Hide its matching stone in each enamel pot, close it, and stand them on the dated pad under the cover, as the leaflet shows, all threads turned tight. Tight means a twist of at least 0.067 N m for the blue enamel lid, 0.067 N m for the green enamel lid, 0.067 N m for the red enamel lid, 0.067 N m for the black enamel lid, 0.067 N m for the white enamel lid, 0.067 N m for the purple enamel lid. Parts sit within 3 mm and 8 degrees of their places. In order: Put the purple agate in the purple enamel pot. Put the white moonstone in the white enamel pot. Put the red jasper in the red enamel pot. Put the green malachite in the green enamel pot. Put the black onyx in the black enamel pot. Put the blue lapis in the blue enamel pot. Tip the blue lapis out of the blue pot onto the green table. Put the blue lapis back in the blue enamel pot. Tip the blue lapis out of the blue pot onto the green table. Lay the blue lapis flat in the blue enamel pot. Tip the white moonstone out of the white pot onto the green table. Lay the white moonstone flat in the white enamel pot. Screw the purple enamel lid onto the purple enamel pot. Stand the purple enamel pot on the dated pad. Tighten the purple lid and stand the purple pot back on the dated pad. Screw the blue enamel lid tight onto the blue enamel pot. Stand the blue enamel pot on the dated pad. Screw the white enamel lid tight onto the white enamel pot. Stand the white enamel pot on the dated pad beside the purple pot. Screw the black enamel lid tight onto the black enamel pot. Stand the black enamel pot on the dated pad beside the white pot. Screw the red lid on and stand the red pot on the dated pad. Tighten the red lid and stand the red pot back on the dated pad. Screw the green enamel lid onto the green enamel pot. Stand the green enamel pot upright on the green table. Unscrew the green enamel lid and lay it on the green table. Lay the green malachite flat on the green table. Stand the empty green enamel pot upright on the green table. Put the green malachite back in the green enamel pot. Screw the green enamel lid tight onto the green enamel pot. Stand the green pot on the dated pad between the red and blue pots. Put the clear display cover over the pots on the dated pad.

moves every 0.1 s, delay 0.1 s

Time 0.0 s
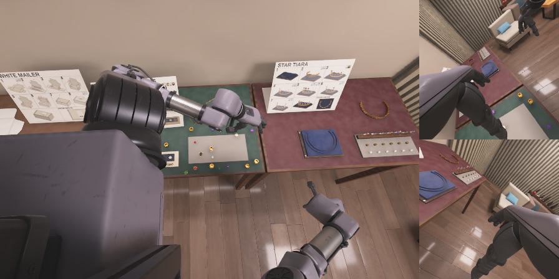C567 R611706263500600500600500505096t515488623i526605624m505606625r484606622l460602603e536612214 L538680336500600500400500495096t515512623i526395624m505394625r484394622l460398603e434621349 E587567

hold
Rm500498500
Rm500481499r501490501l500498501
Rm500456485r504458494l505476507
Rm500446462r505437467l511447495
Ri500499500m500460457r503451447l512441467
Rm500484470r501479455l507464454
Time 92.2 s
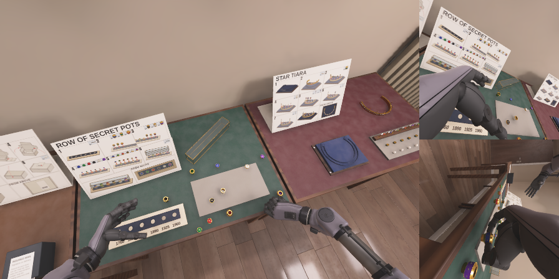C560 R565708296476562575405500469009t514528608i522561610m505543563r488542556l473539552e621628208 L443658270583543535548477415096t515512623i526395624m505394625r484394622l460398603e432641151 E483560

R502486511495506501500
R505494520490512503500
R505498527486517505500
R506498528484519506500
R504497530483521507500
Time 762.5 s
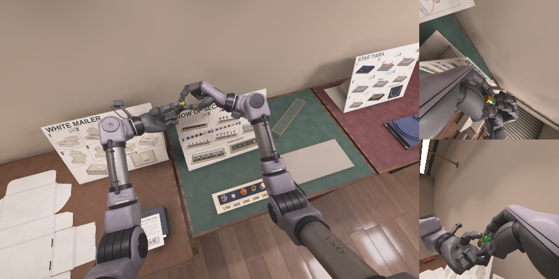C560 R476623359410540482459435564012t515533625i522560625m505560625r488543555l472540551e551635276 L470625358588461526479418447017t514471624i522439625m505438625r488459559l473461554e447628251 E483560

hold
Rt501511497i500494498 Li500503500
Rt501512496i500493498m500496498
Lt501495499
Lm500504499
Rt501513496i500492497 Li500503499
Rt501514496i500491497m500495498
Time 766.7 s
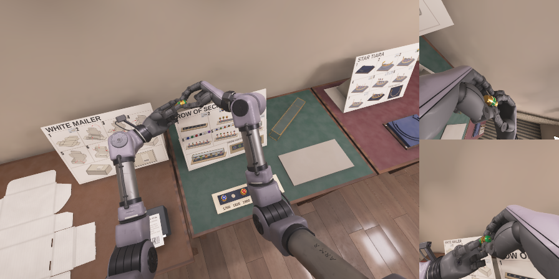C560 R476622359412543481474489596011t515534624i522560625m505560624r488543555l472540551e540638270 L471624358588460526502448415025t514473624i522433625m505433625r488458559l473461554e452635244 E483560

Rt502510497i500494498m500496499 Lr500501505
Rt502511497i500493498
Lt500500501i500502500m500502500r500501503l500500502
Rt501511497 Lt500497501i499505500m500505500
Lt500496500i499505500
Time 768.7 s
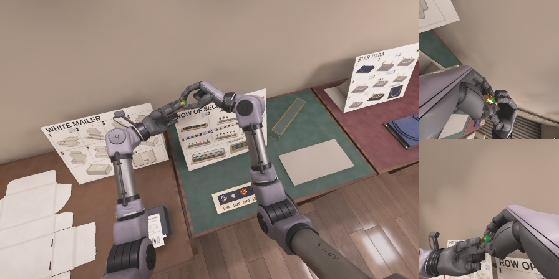C560 R476623359411542482466468588012t515533624i522560625m505559624r488543555l472540551e544638271 L470624358588460527493435425016t515468624i522439625m505437625r488458556l473461552e451634245 E483560

R500500501522490506500t501512496m500498499 L501500501483508496500
R500500501520491506500t501515496i500492498m500497499 L501500501485507496500i500502500l500499499
R500500500516493505500t501517494i500491497m500496498 L501500500488506497500
R500500500513494504500t501519494i499490497m500494498 L500500499490505497500t500493498
R501499500508496502500t502520493i499489496m500493497
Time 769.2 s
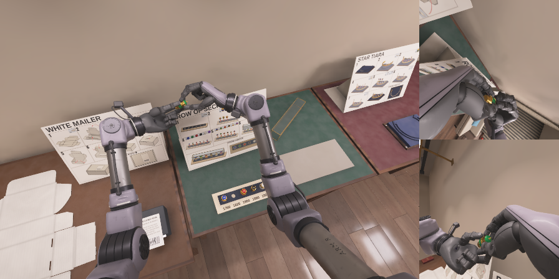C560 R476623359410540482459437566011t515533624i522560625m505559624r488543555l472540551e551636275 L471625358588461526480418446016t515468624i522439625m505437625r488457556l472460551e448629251 E483560

L500500500498501500500i500503499m500505498
R502500501t502518494i499490496m500494497 Lt500492498
R502499501t501514496i500492497m500495498
Rt501512497i500493498m500497499
Rt501513496m500496499 Lt501491498i500504499m500506498
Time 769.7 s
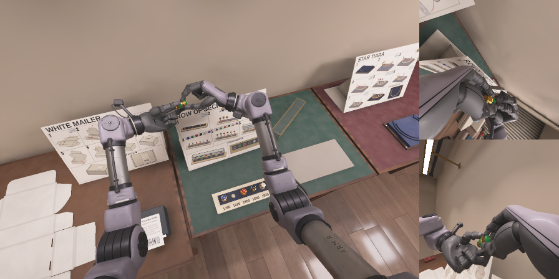C560 R477622359410540482458434562011t515533624i522560625m505559624r488543555l472540551e552635277 L471624358588461526479417449015t515468624i522439625m505437625r488457556l472460551e447628252 E483560

Rt501515495i500492497m500495498 Lt501490497
Lt501489497i500505499m500507498
Rt501510497i500494498m500497498r500501500 Li500506498m500508497
hold
Rt501512496i500493498m500496498 Lt501490497i500505498m500507497
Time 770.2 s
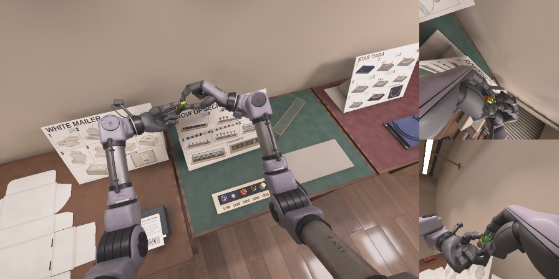C560 R477622359410540482458434562012t515533624i522561625m505560625r488543555l472540551e552635277 L471624358588462526479417448015t515468624i522440625m505437625r488457556l472460551e447628252 E483560

Rt501513496i500492498 Li500504499
Rt501514496m500495498 Lt500491498m500506498
hold
Rt501513496 Lt500493498i500503499m500505498
R499500500499501500500 Lt500498499i500501499m500502499
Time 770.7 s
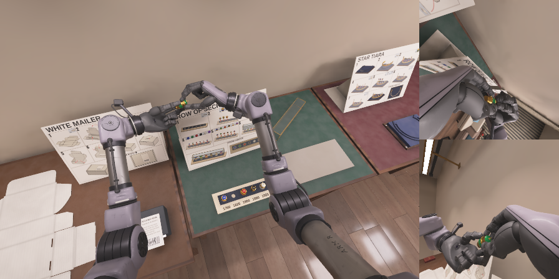C560 R477622359410540482458434562012t515533624i522560626m505560625r488544555l472540551e552635277 L471624358588462526479417448015t515468624i522440625m505437625r488457556l472460551e447628252 E483560

R498501500498501500500t501512496i500493497m500496498 L500500500501499500500t500500499i500499500m500500499
Rt501511497i500493498 Lt500501500m500499500
R499501500499501499500t500507498i500496498m500498499 L501500500501500500500i500499500m500499500
R500500500495502498500t501508498i500495499 L501500500504499501500t500501500i500499500m500499500
R499500500491504498500 L500500500507497502500t500503500i500497500m500497500
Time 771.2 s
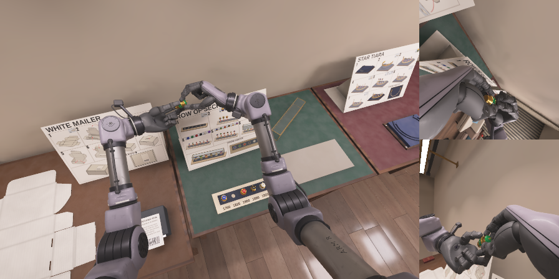C560 R477623359410540482459436565012t515533624i522560625m505560625r488544555l472540551e551635277 L471625358588461526480418447019t515470624i522438625m505435625r488457556l472460551e447628251 E483560

R499500499486506497500t501509497i500494498m500497499 L500500499511495503500i500496500m500497500
R500500499482508495500 L500499499513494503500i500498500m500498500
R500499500479510494500 L500500500516493504500i500498500r500501503l500501502
R500499501477511494500t502512497i500493498m500496499r500499500 L500500500518492504500r500501505l500501504
R499499500474512493500t502517495i500491497m500494497 L500500500520491505500t500501500r500503506l500501504
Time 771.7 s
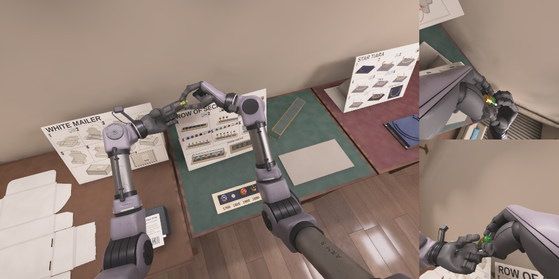C560 R477623359411542482465461585012t514533624i522560625m505560625r488544555l472540551e547638272 L471624358588461526491431428025t515473624i522434625m505433625r488458557l472460552e450632248 E483560

R499499500472512492500t502518494i499490497m500493497 L500500499521490505500i500499500r500502506l500501505
R499498500471513492500t502517494 L500500500522490506500r500501505l500501504
R499499501470514492500t502515495i499491497 L500501500523490506500l500501504
R499499501469514492500t503514495m500494497 L500500500523489506500
R499499501469513492500t502513496 L500501499523489505500
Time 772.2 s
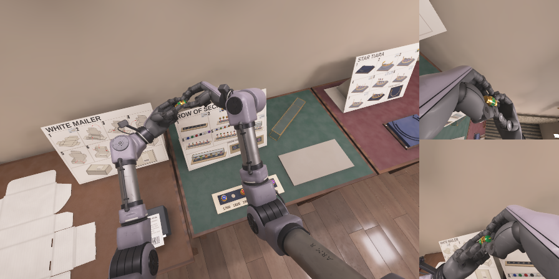C560 R477622359412544480484512598011t514534624i522560625m505560625r488543555l472540551e536636271 L471624358588460526510463408026t515474624i522433625m505432625r489460565l473462559e453636243 E483560

R499499501470513492500t503513496i500492497m500494498 L501501499523490505500
R498499501471512492500 L500500500522491506500
R499499501472512492500t503514496 L500500500521491506500
R499499500474511493500 L500500500519491505500
R500500500478509494500 L501501500517493504500
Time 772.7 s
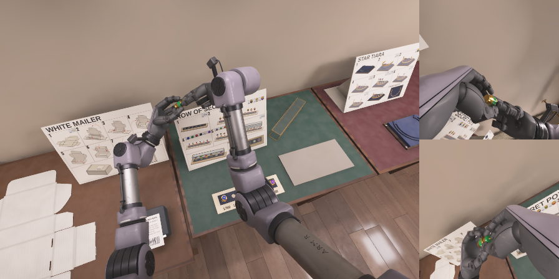C560 R476622359413544477510560579011t515534624i522560625m505560625r488543555l472540551e528627278 L471624358587459525529502404027t515474624i522433625m505432625r489460565l473462559e451636242 E483560

R500501500480508494500 L501500500515494504500
R500500501484507495500 L500499500513495504500m500501500
R500499501488505496500t502513496 L500500500510495503500
R500500500493503498500t501510497i500494498m500496498
Rt501508498i500495499m500497499 Lr500500501
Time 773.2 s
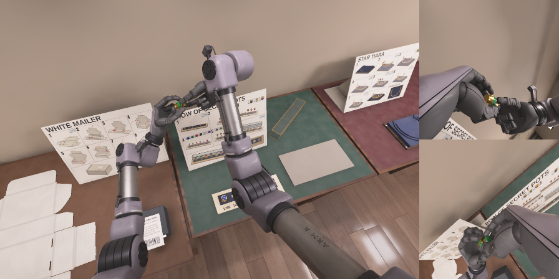C560 R476622359414545475525579557011t515534624i522560625m505560625r488543555l472540551e525619284 L471625358587458525538525411026t515474624i522433625m505433625r489460565l473462559e447633246 E483560

R500500500 L500500499
hold
hold
Rt501507498m500497499 Lt500499500i500501500m500502500
Rm500498499 Lt500496500i500504500m500505500
Lt500496500i500504500m500505500
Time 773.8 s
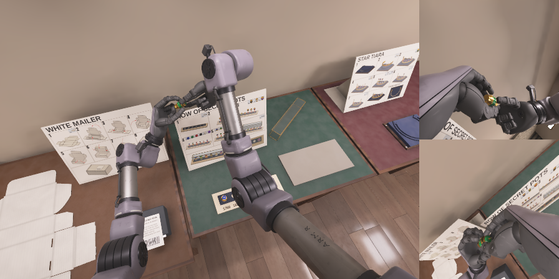C560 R476622359414545475525579556012t515533624i522561626m505560625r488543555l472540551e525618284 L471624357587458525538526411025t515473624i522433625m505434625r489460566l473462559e447633247 E483560

Rt501506498i500495498r500500501 Lt500496500i500505500m500500499
Rt501507498l500500501 Lt500499500i500501500m500502499
Lt501496499i500501500m500504499r500500499l500500499
Rt501510497i500494498m500496498 Lt501493498i500502499m500505499r500500497l500500497
Rt501511497 Lt500495499
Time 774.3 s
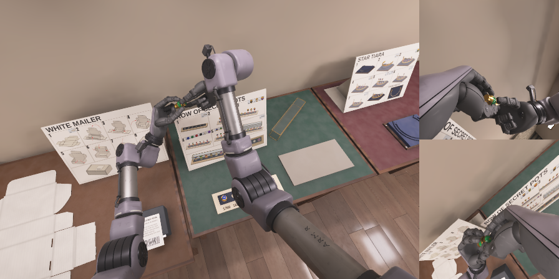C560 R476622359414545475525579556012t515533624i522561625m505560625r488543556l472540551e525618284 L471624357587458525538526411018t515470624i522437625m505436625r489460566l473462559e446633247 E483560

Rt501512497i500493498r500500499l500500499 Lt500495499i500503499m500505499r500500497l500500498
Rm500496498 Lt500494498m500506498r500500497l500500498
Lt501493498i500503499r500500497l500500498
R499500500501499500500t502513496i500492498m500495498 Lt501491498i500504499m500507498r500500497l500500498
R499500500505498501500t501510497i500494499m500496499 L501500500497502499500t501493498i500503499m500506498r500499497l500499498
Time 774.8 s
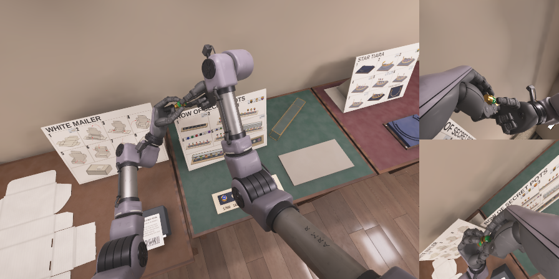C560 R476622359414545475525579556012t515534625i522561625m505560625r488543555l472540551e525618284 L471624357587458525538526411016t515469624i522438625m505437625r489460560l473462555e446633247 E483560

R499500500509496503500 L501500500493504498500r500499497l500499498
R499500499514493504500t501511497i500493498m500496498 L501500500489505497500t501491498i500504499m500507497l500499498
R499500499517492505500 L501500500487506497500t501490498m500509497r500499498l500499498
R499499499521490506500t500510497i500493498 L502500500484507496500t502490497m500509497
R498498499524489507500t500508497i500493498 L502501500482508495500t502490497r500499499l500499499
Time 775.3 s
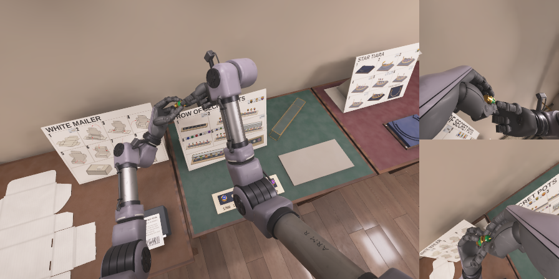C560 R477623359414545476515567573012t516534624i522562626m505560625r488543555l472540551e526623281 L470624358588459525532510406015t514467624i522440624m505435626r488459556l472461552e448635244 E483560

R498498499528488508500t499506498i500494498m500497499 L502502500479509494500r500499499
R496497499529487509500t498506498i500492497m500495498 L502504500477510494500t501497499i500499500m500509497r500499501
R496496500531486510500t500511497i500490497m500493498 L503505499475511494500t500507503i500497502m500503499r500502510l501503508
R496493501533486510500t502515495i500491497m500493497 L504507499475511494500t500506502i500497501m500503499
R496491500534486510500t503518493i499492497 L505508498474512494500t500498500i500501500m500505499r500501505l500501505
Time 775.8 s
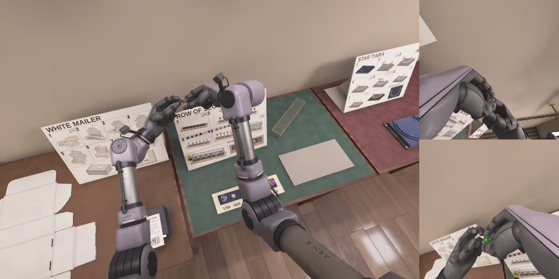C560 R478625359414546478490527596011t514533624i522559625m505559625r488543555l472540551e532633273 L469622358587458526516473405012t515465623i522440625m505437625r489459562l473462555e452637242 E483560

R495490500533485511500t503518494 L505510498474512494500t500501500i500500499m500501500r500500502l500500502
R495490501532486511500t503519494i500496499m500496498 L505511498475512495500t500503501i500499500
R500500501529487508500t503519494i499491497m500494497 L501500501478510494500i500498501m500498501l500500501
R501501500528488508500i499489496m500492497 L499499501479509495500
R501501500526489507500 L500500501480509495500
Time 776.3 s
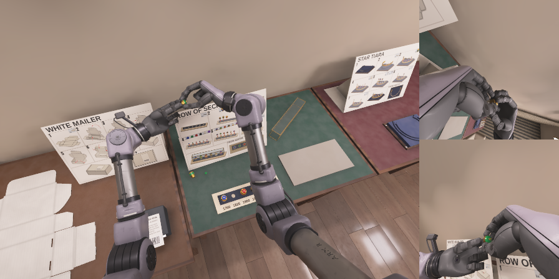C560 R476622359412543481467471590011t514533624i522559625m505559624r488543555l472540551e543638271 L471624358588460526494436423014t515467624i522439625m505439625r489460566l473463559e452634245 E483560

R501502500523490506500t502518494m500493497 L500500500483508496500
R501501500519492506500 L499499500486507497500
R501500500511495504500t502517495 L500500500491504498500
hold
Rt502515495i499491497m500494497
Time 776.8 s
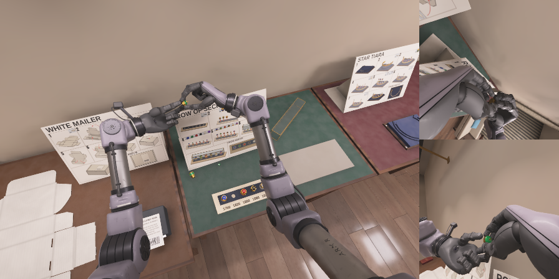C560 R477622359410540482460442571011t514533624i521559625m505559624r488543555l472540551e550637275 L471624358588461527482420442014t515468624i522438626m505438625r489460566l473463559e448629250 E483560

Rt501511497i499493498m500496499
Rt501510497m500497499
hold
hold
R501499500t502509498i500494498 L499501500t500502500i500499500m500499500
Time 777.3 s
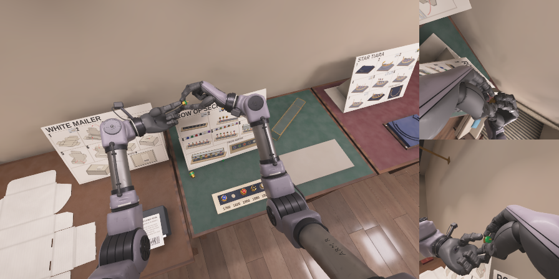C560 R477622359410540482460442571012t513532624i521559625m505560625r488543555l472540551e550636275 L471624358588461527482421442014t515468624i522438626m505438625r489460566l473463559e448629250 E483560

R502499500 L497502499t500505500i500495500m500495500
R503498501 L494503498t500508500i501492500m500492500
R505498502 L491504497t500510500i501490500m500490500
R508496502t501509498m500497499 L486506496t500511500i501489500m500489500
R510497502 L483509495t500509500i501491500m500491500
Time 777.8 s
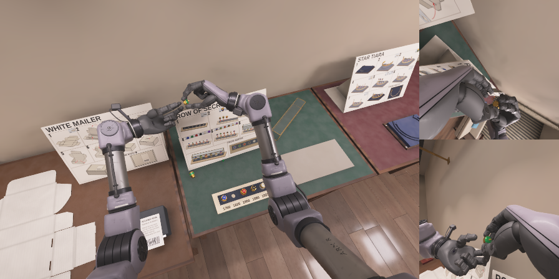C560 R478622359410540482460442571012t514532625i521559625m505559624r488543555l472540551e551636275 L468626357588461527482421442033t515477624i523429626m505429625r489460566l473463559e447630250 E483560

R513509502501501497500 L481514491501498502500
R517524503502503493500t501508498m500498499 L480519487502496505500
R521535502502504490500i500495498 L480523483503494507500
R523539501502505488500t501507498 L478526480504494508500
R526542500502505487500r500500501 L477527476504494509500
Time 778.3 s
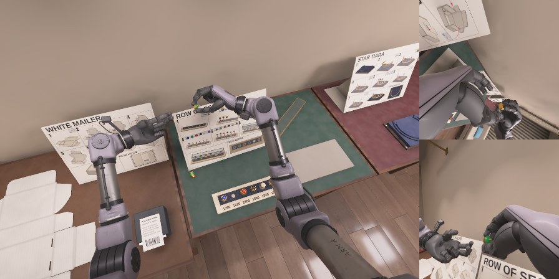C560 R487631361414550487457444571012t513532625i521559625m505560624r488543555l472540551e557638274 L458635351589467531492421439048t515484624i523422626m505422625r489460566l473463559e442635243 E483560

R529544499502505486500t501508498 L476528472504494511500
R533546498502504485500t501509497i500494498 L476529468505493512500
R535545496502504485500t501511497m500496498 L477528466505494513500
R537546495502504484500r500500499 L477527462505495514500
R538546493502503483500t502511497i499493498 L479524459505496515500
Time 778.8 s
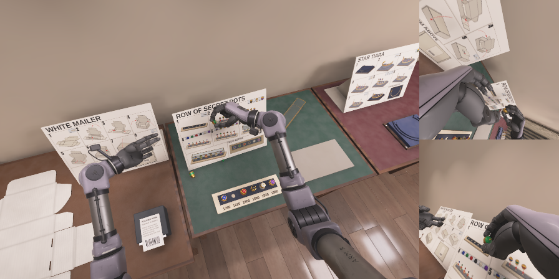C560 R504655360429570496450454573012t513532624i521558625m505559624r488543556l472540551e566642267 L446650336591483539515427433048t515484624i523422626m505422625r489460566l473463559e439645225 E483560

R541546491502502482500t502514496i499492497m500495498 L480523455505496516500
R543544490503502482500t502513496 L484519453505497517500
R545542488503501481500t502512497m500496498 L487516449505499518500
R545540487502501481500t502514496m500495498 L490512449506500518500
R545537486501500482500t503516496i499491497m500494498 L493508449506502518500
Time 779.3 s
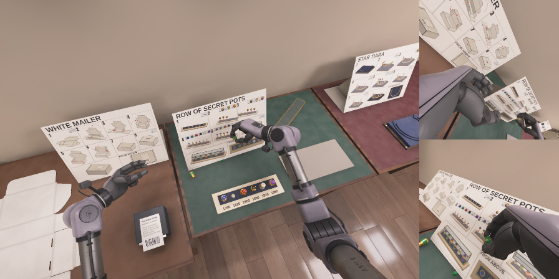C560 R529681355457590502439470573012t513532624i521558624m505559624r488543555l472540551e578645258 L436662309590510543541444428048t515484624i523422626m505422625r489460566l473463559e435652193 E483560

R545534485501499482500t503518494i499490496m500494497 L498504450506503518500
R544530485501499482500t503514496i499491497m500495498 L502500452505504517500
R543527485501499483500t502511497i499493497m500496498 L505497454505505516500
R541525485501498484500t502512497i499492497 L507494457506506515500
R538523485501497485500t502510497i499493497 L510492461505506513500
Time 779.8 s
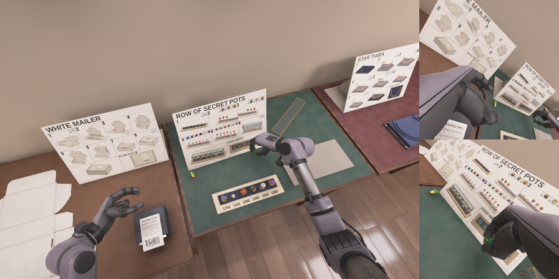C560 R551695348483599503431486572012t513532625i521558624m505559624r488543555l472540551e585645251 L437663286586532540550464421048t515484624i523422626m505422625r489460566l473463559e433649171 E483560

R535524486501497486500m500497499 L511490467505506511500
R531526488500498488500 L511490472504506509500
R519524492500499493500t502511497 L506494483502504505500
R507518498t502512497i499492498m500496499 L502497494
R500513500500500499500t502513496m500496498
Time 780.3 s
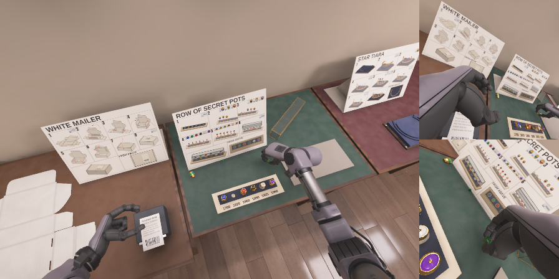C560 R566708342502600503427499569012t513532624i521558624m505559624r488543555l472540551e590645247 L441659272583543535548477415048t515484624i523422626m505422625r489460566l473463559e430642154 E483560

R499508501t502513497i499492497
R500504500t502512497
Rt502511497
Rt502511497i499493498m500497499
Ri499494498
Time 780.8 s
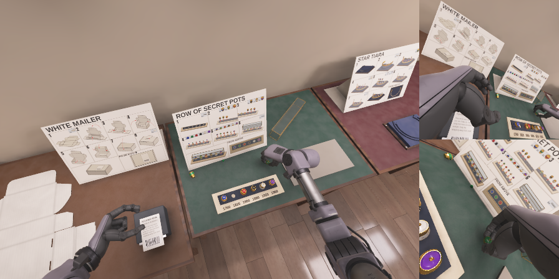C560 R566711342502600503427499569012t513531625i521558624m505559624r488543555l472540551e588646247 L441659272583543535547477415048t515484624i523422626m505422625r489460566l473463559e430642154 E483560

hold
Rt502510498
Rm500497499
hold
Rt502509497i500495498m500498499
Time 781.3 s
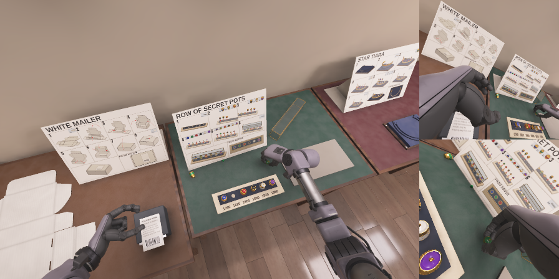C560 R566711342502600503427499569012t513531625i521558625m505559624r488543555l472540551e588646247 L441659272583543535547477415048t515484624i523422626m505422625r489460566l473463559e430642154 E483560

hold
R500501500t501507498i500496498
R499504500500500499500t501509498i499494498m500497499
R499507501500500498500t502512497i499492498m500496499
R499508501500500498500t502514496i499492497m500495498
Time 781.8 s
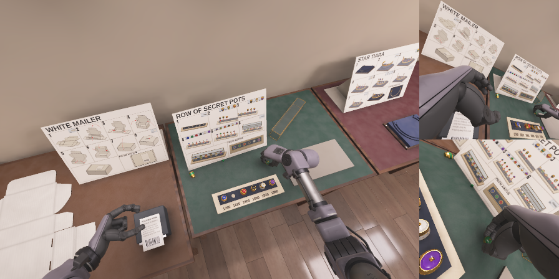C560 R566712342503600503427500569012t513532625i521558624m505559624r488543555l472540551e588646247 L441659272583543535547477415048t515484624i523422626m505422625r489460566l473463559e430642154 E483560

R499506501t502513496
R500505500500500499500t502512497m500496498
R500504500t502511497
Ri499493498
R500501500
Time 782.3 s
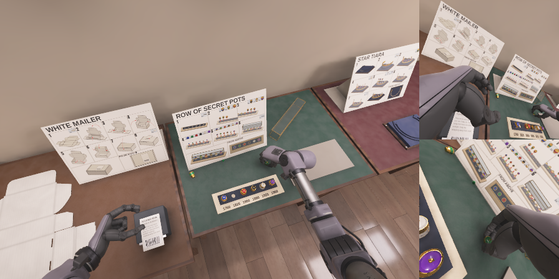C560 R566715343505600503427501569012t513532625i521558624m505559624r488543555l472540551e585646248 L441659272583543535547477415048t515484624i523422626m505422625r489460566l473463559e430642154 E483560

Rm500497499
hold
hold
Rt501505499i500496499m500498499
Rt500499500i500499500m500499500
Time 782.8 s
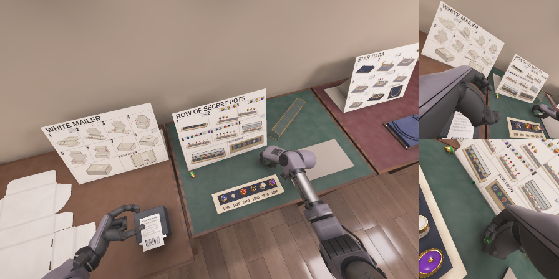C560 R566715343505600503427501569012t513532625i521558625m505559624r488543555l472540551e585646248 L441659272583543535547477415048t515484624i523422626m505422625r489460566l473463559e430642154 E483560

Ri500501500m500501500
hold
Rt501500500i500502500m500502500
Rt500499500i500502500
Rt500495500i501506500m500505500r500500501
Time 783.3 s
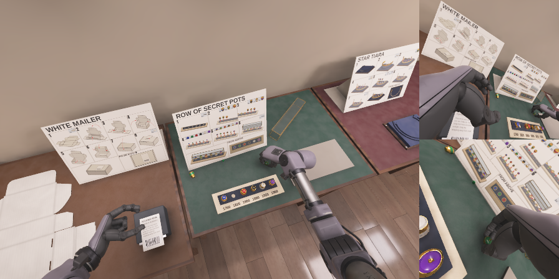C560 R566715343505600503427501569016t513530625i522560625m505561625r488543555l472540551e585646248 L441659272583543535547477415048t515484624i523422626m505422625r489460566l473463559e430642154 E483560

Rt501494499i501509500m500506500r500498505l500499504
Rt502494499i501509500r500497506l501497505
Rt502498500i501508501m500503501r500498507l501498506
Rt501501501r500500505l500499505
R500501500r500500504
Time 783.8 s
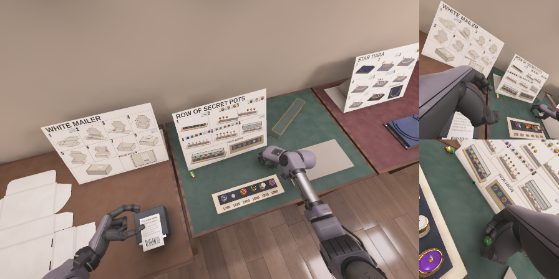C560 R566715343505600503427501569029t515524624i522569625m505568625r489540563l473538557e585646248 L441659272583543535547477415048t515484624i523422626m505422625r489460566l473463559e430642154 E483560

Rl500500502
Rt500501500
Ri500502501
R500500500t500501499
R500497500
R500492500i500501501
R500485500i500498500
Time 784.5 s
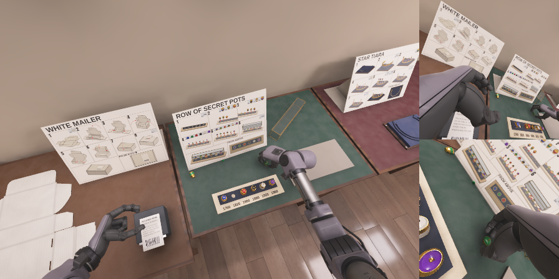C560 R566714343505600503428501569028t515526624i523571626m505568625r489540566l473538559e586646248 L441659272583543535547477415048t515484624i523422626m505422625r489460566l473463559e430642154 E483560

R500478500
R500472500i500498499
R500467501
R500465500i500499500
R500468500
